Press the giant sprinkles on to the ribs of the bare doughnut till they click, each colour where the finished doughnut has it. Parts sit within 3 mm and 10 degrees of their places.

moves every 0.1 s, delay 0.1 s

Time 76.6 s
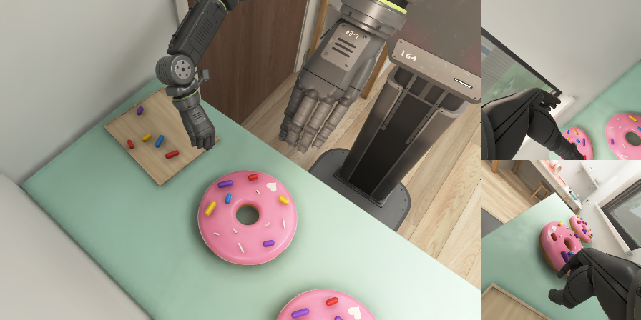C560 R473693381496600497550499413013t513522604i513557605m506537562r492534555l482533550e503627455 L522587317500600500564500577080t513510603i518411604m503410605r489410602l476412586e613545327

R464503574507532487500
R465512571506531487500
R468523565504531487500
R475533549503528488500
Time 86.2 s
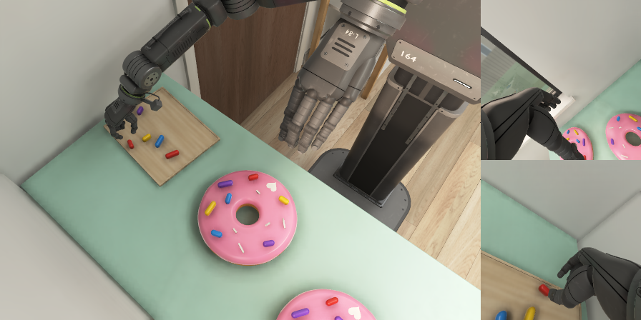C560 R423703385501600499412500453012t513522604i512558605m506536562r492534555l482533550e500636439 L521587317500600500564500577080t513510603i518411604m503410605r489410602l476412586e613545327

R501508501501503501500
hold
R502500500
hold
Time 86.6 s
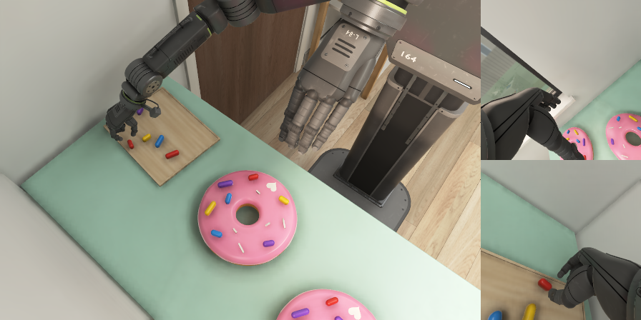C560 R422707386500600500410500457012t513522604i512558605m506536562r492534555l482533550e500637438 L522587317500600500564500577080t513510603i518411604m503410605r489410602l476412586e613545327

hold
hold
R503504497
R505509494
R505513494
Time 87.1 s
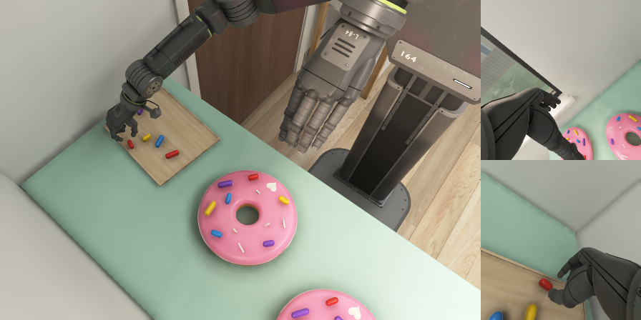C560 R422708385500600500410500457012t513522604i512558605m506536562r492534555l482533550e501638437 L522587317500600500564500577080t513510603i518411604m503410605r489410602l476412586e613545327

R504514497t499502500i500497500
R503511499t500504500i501495500
R502507500
R502503500t500504500i500495500
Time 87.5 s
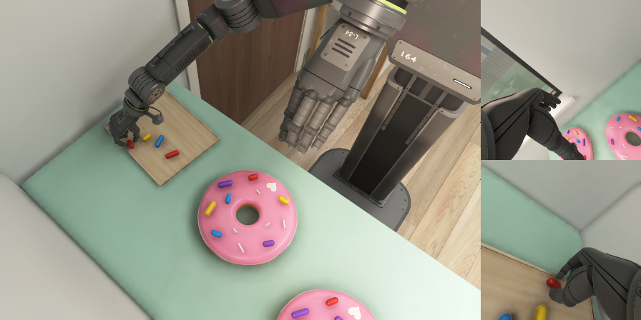C560 R423712384500600500410500457007t513525604i513553605m506536562r492534555l482533550e501640435 L522587317500600500564500577080t513510603i518411604m503410605r489410602l476412586e613545327

Rt500503500i500496500
Rt499503500i500495500
Rt500504500
Rt500503499i500496499
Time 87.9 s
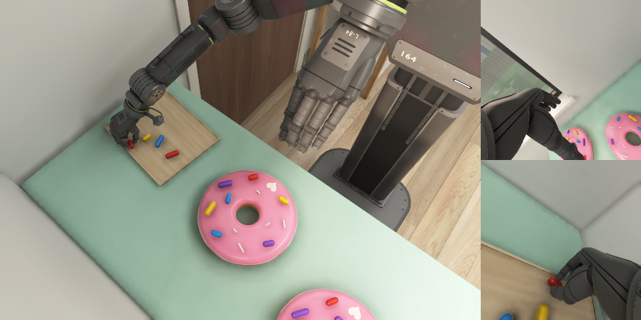C560 R423713384500600500410500457003t512527605i513550606m506537562r492534555l482533550e501641434 L522587317500600500564500577080t513510603i518411604m503410605r489410602l476412586e613545327

Rt501507498i501492497m500500498r500500498l500500499
Rt501511496i502488495m500500497l500500498
Ri502490496r500500497
R502497500500499501500t502513496i502489496m500500497l501500498
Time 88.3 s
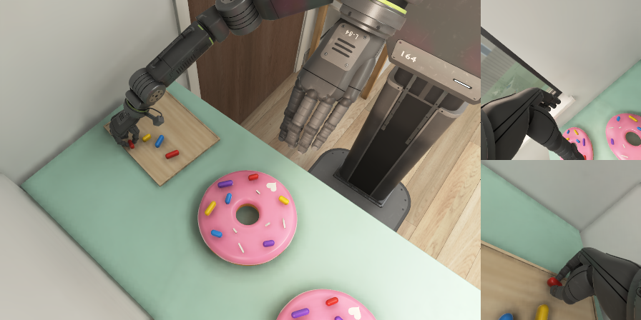C560 R423713384500600500410500457002t513528604i513549605m506537559r492534553l482533548e501641434 L522587317500600500564500577080t513510603i518411604m503410605r489410602l476412586e613545327

R502487500500493501500r500500498l501500498
R503475500500487500500m500500497r500500498
R510458495500480500500t501511496r500500498l500500498
R520446488500475500500
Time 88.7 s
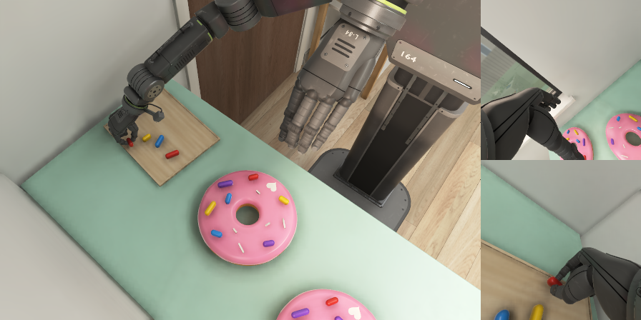C560 R423707384500600500415500447002t513528604i513549605m506537556r492534551l483533546e501638438 L522587317500600500564500577080t513510603i518411604m503410605r489410602l476412586e613545327

R536451477500472500500m500500498r500500498l500500498
R551463467500471500500e499479522
R561479460500471500500
R567490456500471499500m500501498r499501498l500501499
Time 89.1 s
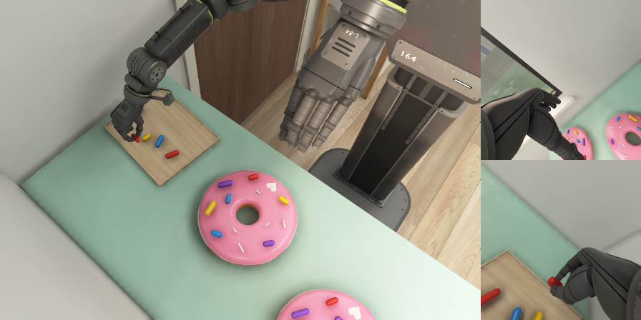C560 R436694375499600500435499424002t513528604i514549605m506537555r492534549l482533544e500631446 L522587317500600500564500577080t513510603i518411604m503410605r489410602l476412586e613545327

R569496455500471499500
R570499454500471499500
R570499454500470499500
R570499454500470499500
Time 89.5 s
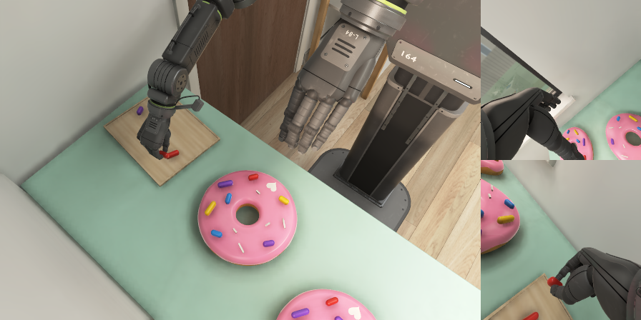C560 R459693359499600501465500406002t513528604i514549605m506538553r491534548l482534543e500631446 L522587317500600500564500577080t513510603i518411604m503410605r489410602l476412586e613545327

R570499454500471499500
R570499453500471499500
R569499453500471499500
R569499454500471499500
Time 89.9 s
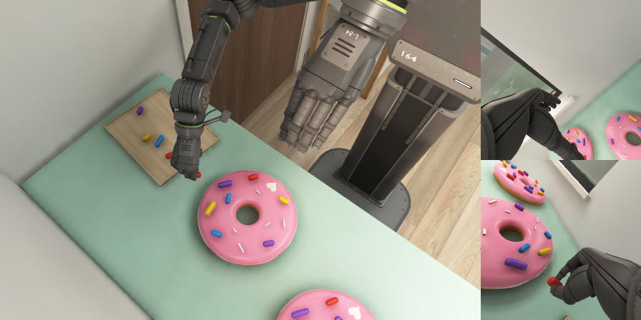C560 R481694344499600501496501400002t513528604i514549605m506538553r491534548l482534543e500636439 L522587317500600500564500577080t513510603i518411604m503410605r489410602l476412586e613545327

R569499454499471499500e500515462
R569499454499471500500
R568500455500471500500
R567502456500471500500
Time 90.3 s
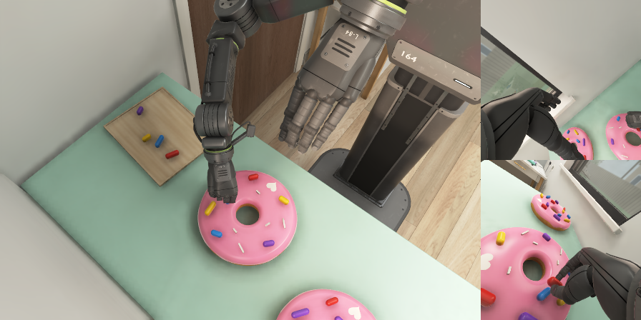C560 R499694331499600500524501403002t513528604i514549605m506538553r491534548l482534543e501641426 L522587317500600500564500577080t513510603i518411604m503410605r489410602l476412586e613545327

R558504461500472500500
R547506469500474500500
R531506480500482500500
R517505490
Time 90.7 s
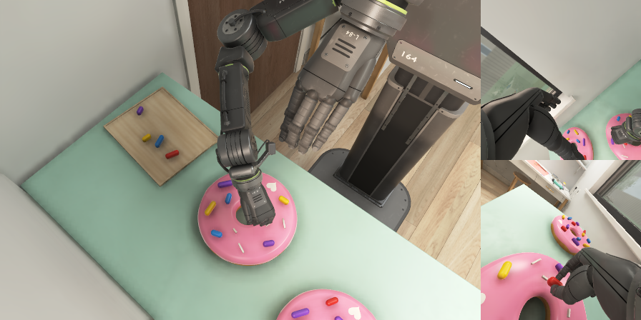C560 R516696320499600501552501414002t513528604i514549605m506538553r491534548l482534543e503645413 L522587317500600500564500577080t513510603i518411604m503410605r489410602l476412586e613545327

R508503496499496500500t502511497r500501499l500501499
hold
hold
hold
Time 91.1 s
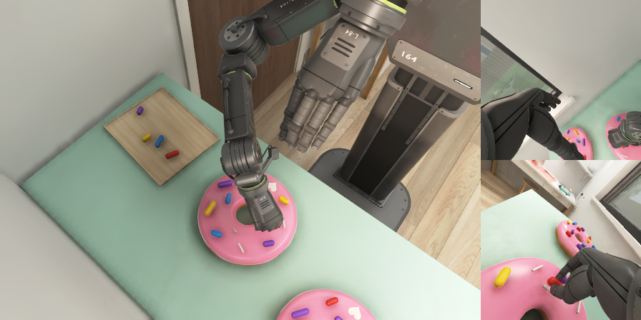C560 R517697320499600500553500416002t513528604i514549605m506538553r491535547l482535542e504646412 L522587317500600500564500577080t513510603i518411604m503410605r489410602l476412586e613545327

R503503503500502500500
R504507505500504500500
R504510505
R502510503500503500500
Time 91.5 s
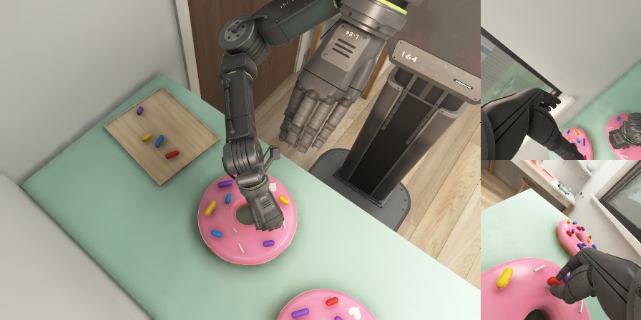C560 R517698320499600500551500414002t513528604i514549605m506538553r491535547l482535542e504647413 L522587317500600500564500577080t513510603i518411604m503410605r489410602l476412586e613545327

R501509502
R501507501
hold
R502502500
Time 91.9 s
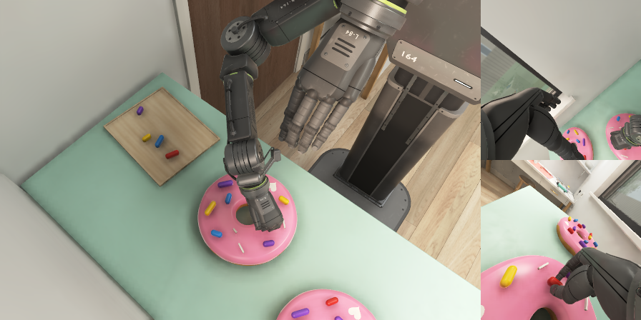C560 R517701321500600500550500413002t513528604i514549605m506538553r491535547l482535542e505648413 L522587317500600500564500577080t513510603i518411604m503410605r489410602l476412586e613545327

hold
hold
hold
R502502500t503518493i503483493r500501500l500500501
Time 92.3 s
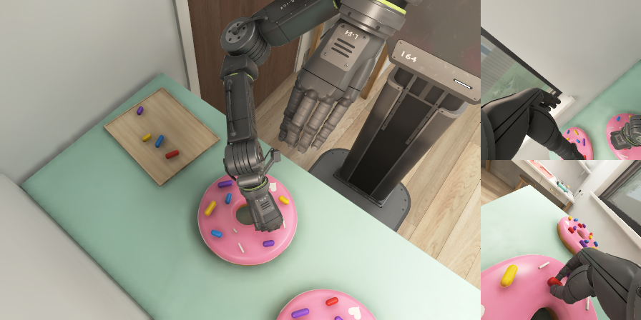C560 R517701321500600500550500413003t513528604i514549605m506538553r491535547l482535542e505648413 L522587317500600500564500577080t513510603i518411604m503410605r489410602l476412586e613545327

R502505500t504523490i504479490
R502507501i504478490
R502508501
R502507500i504479490
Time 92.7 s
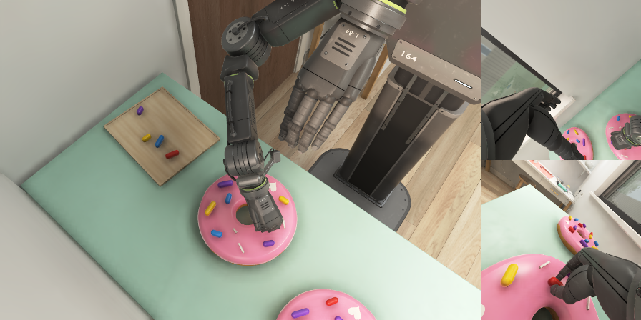C560 R517702321500600500550500413002t513529604i513548605m506538553r492536547l481535543e505648413 L522587317500600500564500577080t513510603i518411604m503410605r489410602l476412586e613545327

R502507500l500500499
hold
hold
R502501501t503518494i502484494
R502497501t501506498i501495498
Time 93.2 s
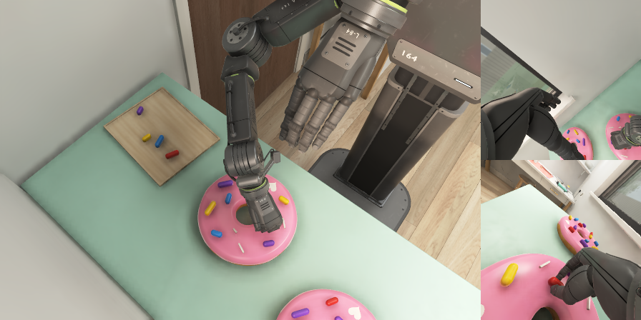C560 R517702321500600500550500413002t512528604i513548605m506538553r492536547l481535542e505649413 L522587317500600500564500577080t513510603i518411604m503410605r489410602l476412586e613545327

R502495501t500499500i501500500
R502493500500501500500t500499500i500501500
R501485501500506500500t500499500i500501500
R497477505500514500500t501499500i500502500
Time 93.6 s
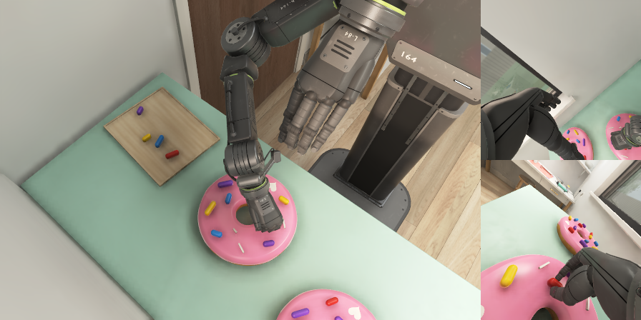C560 R517700321500600500548500413005t512526604i514550605m506538553r492536547l481535542e505648414 L521587316500600500564500577080t513510603i518411604m503410605r489410602l476412586e613545327

R482476521500523500500t501496500i500506500m500500501r500499501l500500501
R466480537500531500500t500496500i499506500m500500503l501498502
R453488550500536500500t500497500i499505500m500500505r500498505l500499503
R447493557500538500500m499500505r500499504l501498505e494477561
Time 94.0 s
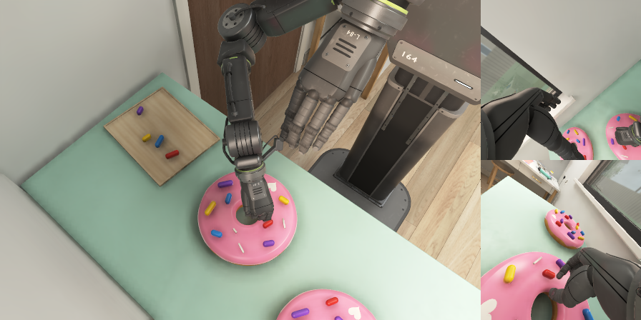C560 R509694330500600500521500402012t513522604i513556605m506538556r492535549l482534544e502644426 L522587317500600500564500577080t513510603i518411604m503410605r489410602l476412586e613545327

R445497559500539500500
R445498560500539500500r500500502l500500503
R445498559500539500500m500500502l500500501
R445499559500539501500r500500502l500500502
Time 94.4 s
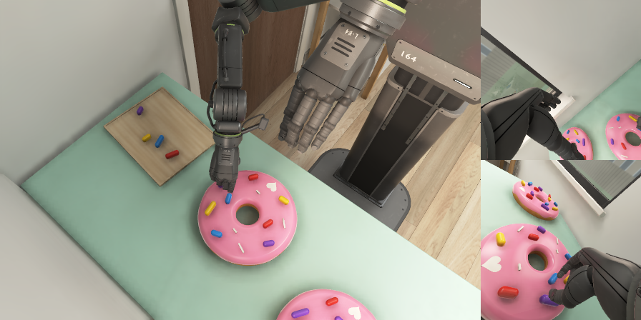C560 R491694349500600500478500402013t513522604i513557605m505537559r492534553l482533548e502636445 L522587317500600500564500577080t513510603i518411604m503410605r489410602l476412586e613545327

R445499559500539501500m500500502
R444499560500539501500r500500502
R444498560500540500500m500500501
R444498560501540500500m500500501
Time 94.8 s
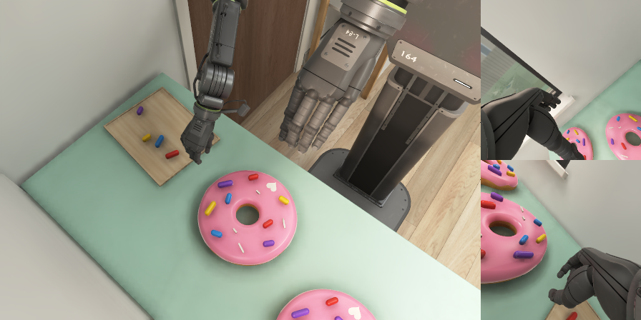C560 R473694367500600500440500420013t513522604i513557605m505537561r492534555l482533550e504627456 L522587317500600500564500577080t513510603i518411604m503410605r489410602l476412586e613545327

R444498560501540501500r500500501
R444499560501540501500
R444499560500540501500m500499501
R444499560500540501500
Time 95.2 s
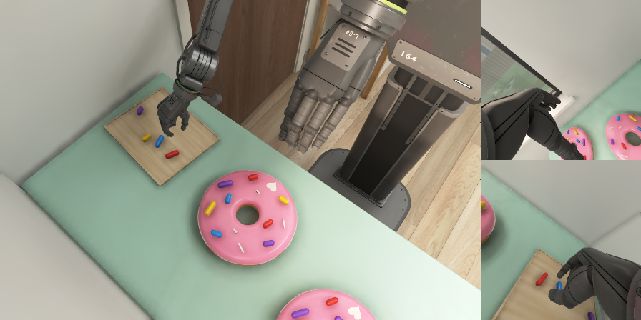C560 R455693386500600500412500453013t513522604i513557605m505537562r492534555l482533550e505621461 L522587317500600500564500577080t513510603i518411604m503410605r489410602l476412586e613545327

R444500560500540501500
R444503560501540500500
R447512557501540500500
R452523553501539500500e496527481
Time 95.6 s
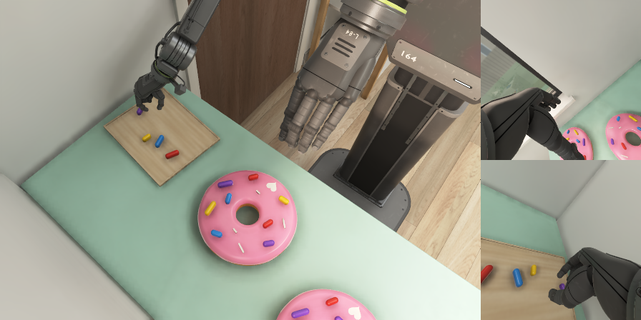C560 R436694405500600500400500495012t513522604i513557605m505536562r492534555l482533550e505621461 L522587317500600500564500577080t513510603i518411604m503410605r489410602l476412586e613545327

R465533540500535501500
R478537526500530501500
R490529513501520501500
R497519505501512500500
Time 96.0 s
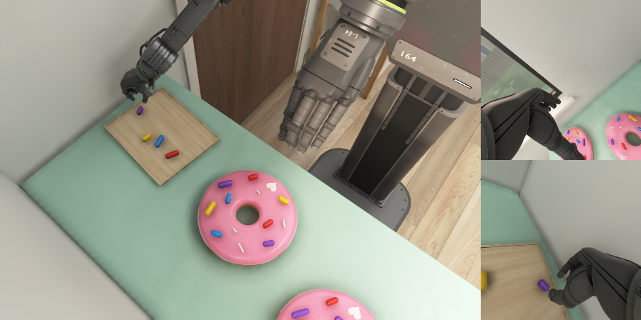C560 R426704416500600499404500529012t513522604i513557605m505536562r492534555l482533550e504631454 L521587317500600500564500577080t513510603i518411604m503410605r489410602l476412586e613545327

hold
hold
hold
hold
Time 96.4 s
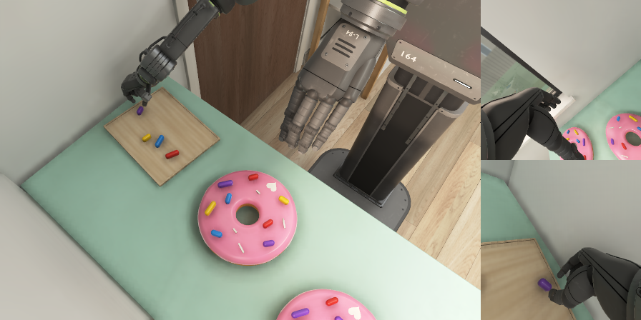C560 R426707416500600500406500533012t513522604i513557605m505536562r492534555l482533550e504633452 L522587317500600500564500577080t513510603i518411604m503410605r489410602l476412586e613545327

hold
hold
R501503497
R500508494
R500513494
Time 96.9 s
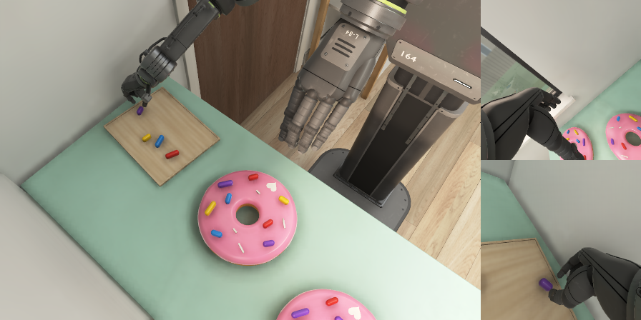C560 R426709415500600500406500533012t513522604i513557605m505536562r492534555l482533550e504634451 L522587317500600500564500577080t513510603i518411604m503410605r489410602l476412586e613545327

R500514496t500502500i500498500
R501511499t500504500i500496500
R502507500500501501500i500496500
Rt500504500i500495500
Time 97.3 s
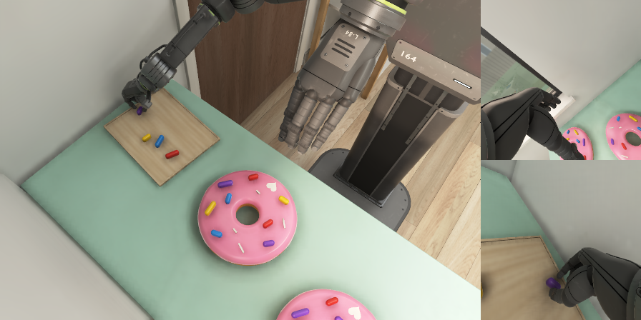C560 R426712414500600500406500533008t513525604i513554605m505536562r492534555l482533550e504637449 L522587317500600500564500577080t513510603i518411604m503410605r489410602l476412586e613545327

R502501500t500503500i500495500
Rt500503500i501495500
Rt500504500i501495500
Rt500503499i500497499
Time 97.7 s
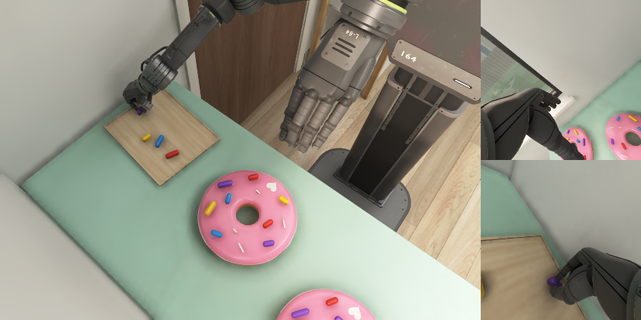C560 R426713414500600500406500534003t513527605i513550606m505536562r492534555l482533550e504637449 L522587317500600500564500577080t513510603i518411604m503410605r489410602l476412586e613545327

Rt501507498i501493497m500500498r500500498l501500499
Rt501511496i502488495m500500497l501500498
Ri502489496r500500497
R501497501500499500500t501512496i502489496m500500497l501500498
R501488501500494500500r500500498l501500498
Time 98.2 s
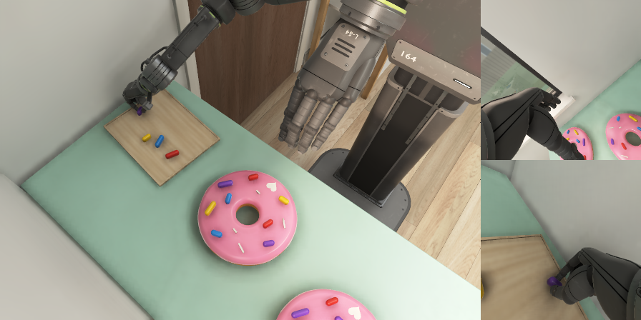C560 R426713414500600500406500534002t513528604i514549605m505536560r492534553l482533548e504637449 L522587317500600500564500577080t513510603i518411604m503410605r489410602l476412586e613545327

R503475499500488500500m500500497r500500498
R510457493500483500500r500500498l500500498
R520445485500481500500
R537451472500481500500m500500497r500500498l500500498
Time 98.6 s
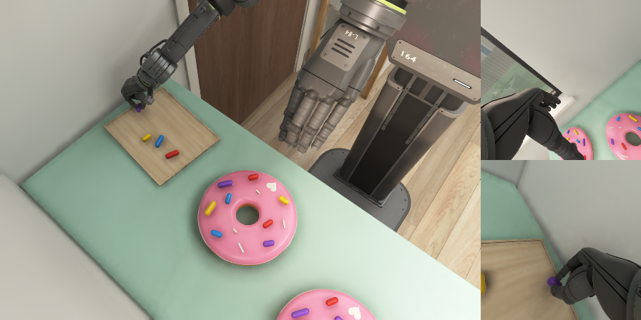C560 R427705413500600500402500522002t513528604i514549605m505536557r492534551l483533546e504629455 L521587317500600500564500577080t513510603i518411604m503410605r489410602l476412586e613545327

R552464459500480499500
R563480449500480499500
R569490444500480499500m500501498r500501498l500501499
R571496442500480499500
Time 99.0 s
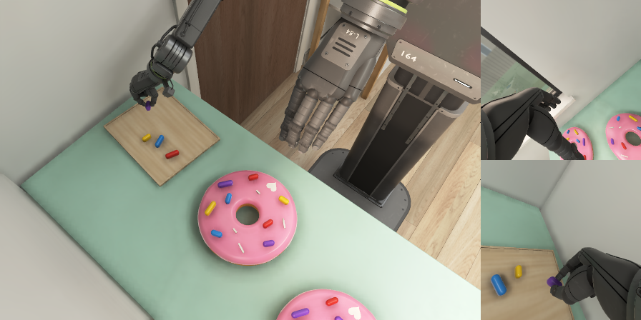C560 R442694401499600501400499501002t513528604i514549605m505537554r492534549l482533544e504622460 L522587317500600500564500577080t513510603i518411604m503410605r489410602l476412586e613545327

R572498442499480499500
R572499442499480499500e498519487
R572499442499480499500e498524482
R572499442499480500500
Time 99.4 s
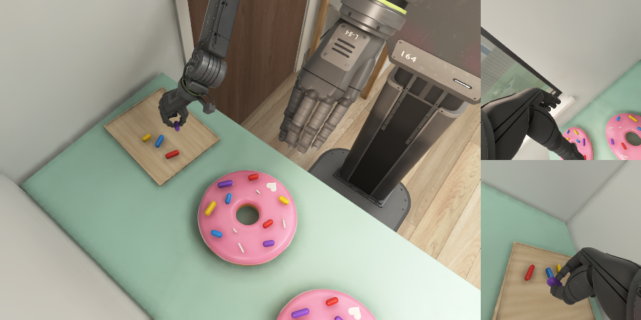C560 R464693383500600501402500479002t513528604i514549605m505538553r492535548l482534544e504627457 L522587317500600500564500577080t513510603i518411604m503410605r489410602l476412586e613545327

R572499442500480500500
R572499442500480500500
R571499442500480499500t502511496r499501499l500501499
R570500444499480499500e504538456
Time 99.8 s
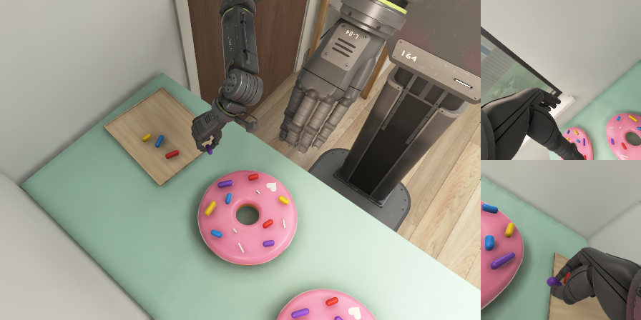C560 R486694364499600501409500458002t513528604i514549605m505538553r492535548l482534544e504639447 L522587317500600500564500577080t513510603i518411604m503410605r489410602l476412586e613545327

R567501446499480500500e501528453
R557504454499481500500e500519459
R545506464500481500500
R529506477500486500500
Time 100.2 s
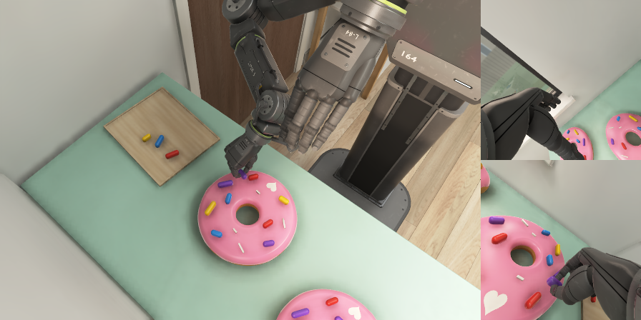C560 R505694347500600500420500440002t513528604i514549605m505538553r491535547l482535543e505647434 L522587317500600500564500577080t513510603i518411604m503410605r489410602l476412586e613545327

R516505488
hold
hold
hold
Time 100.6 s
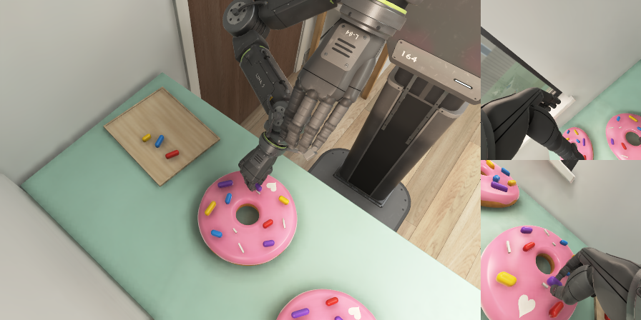C560 R511696343500600500426500433002t513528604i514549605m505538553r491535547l482535543e505649432 L522587317500600500564500577080t513510603i518411604m503410605r489410602l476412586e613545327

hold
R504504498500501500500
R506509497500502500500
R506512497
R504511498
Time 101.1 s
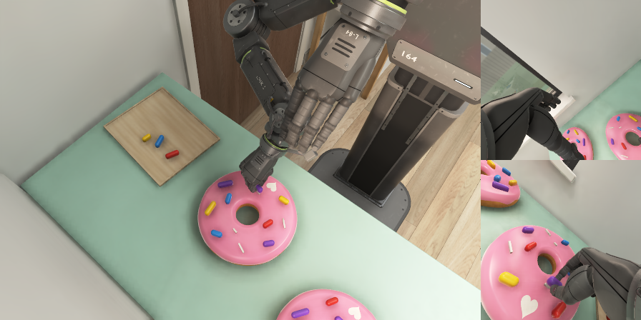C560 R512698343500600500425500433002t513528604i514549605m505538553r491535547l482535543e506650431 L522587317500600500564500577080t513510603i518411604m503410605r489410602l476412586e613545327

R502509500500501500500
R501507500
hold
hold
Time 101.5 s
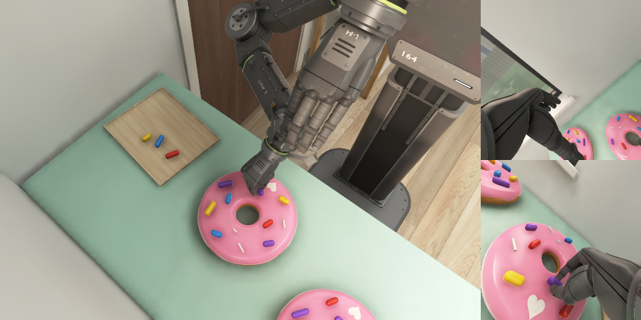C560 R512701342500600500425500434002t514528604i514549605m505538553r491535547l482535543e507651430 L522587317500600500564500577080t513510603i518411604m503410605r489410602l476412586e613545327

hold
hold
R501499501
R501497501
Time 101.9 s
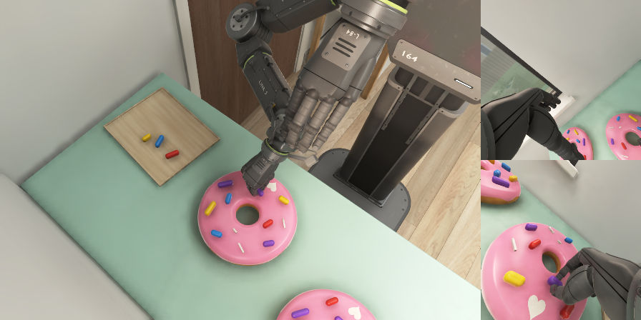C560 R512701342500600500425500434002t514528604i514549605m505538553r491535547l482535543e507651430 L522587317500600500564500577080t513510603i518411604m503410605r489410602l476412586e613545327

R500497501
R499498502500501500500
R499500502
R500501501
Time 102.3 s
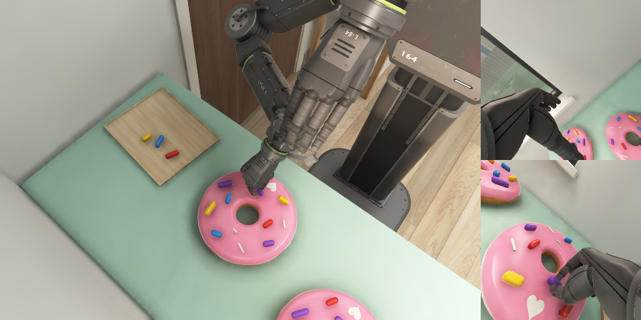C560 R512700342500600500424500435002t514528604i514549605m505538553r491535547l482535543e507651431 L522587317500600500564500577080t513510603i518411604m503410605r489410602l476412586e613545327

R501503500
R501503500
R502503500
hold
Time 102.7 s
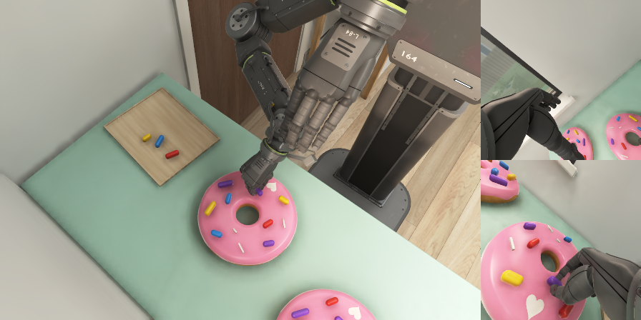C560 R511701343500600500424500435002t514528604i514549605m505538553r491535547l482535543e507651431 L522587317500600500564500577080t513510603i518411604m503410605r489410602l476412586e613545327

hold
hold
hold
R501502500t502513496i502486495r500501500
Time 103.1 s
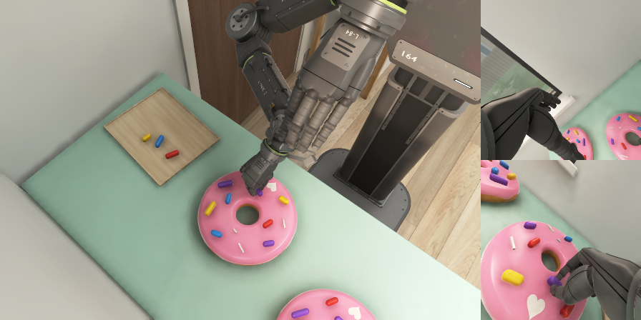C560 R511702342500600500424500435002t514528604i514549605m505538553r491536547l482535543e507652431 L522587317500600500564500577080t513510603i518411604m503410605r489410602l476412586e613545327

R501505500t503520492i504479491
R501507500t503522491i504478490
R501509501
hold
hold
